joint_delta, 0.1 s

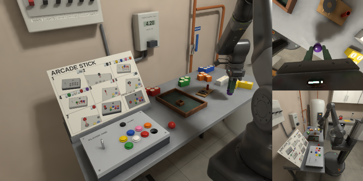R joints 40 44 95 0 41 -83, 370 -347 867, 0 0 -100, 67 -74 0, 32. Torso joints 468. Base. Camera -24 470 1305, 77 -45 -46, -54 -84 -9

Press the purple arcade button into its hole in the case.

R469446530500525531468 B500500500
